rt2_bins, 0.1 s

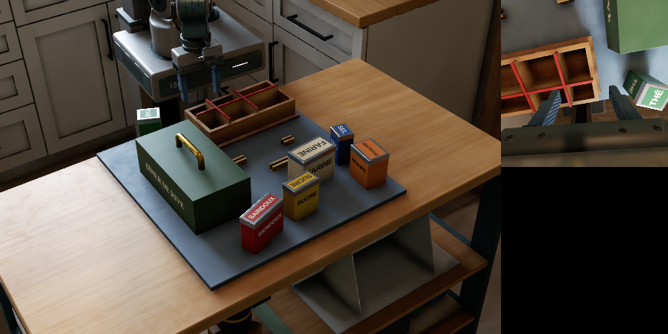R 387 -91 136, 0 0 -100, -4 -100 0, 71. Base. Camera 1726 -684 1015, -70 38 -60, 49 87 -3

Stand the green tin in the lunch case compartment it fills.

0 122 112 129 128 127 117 90 128 128 128
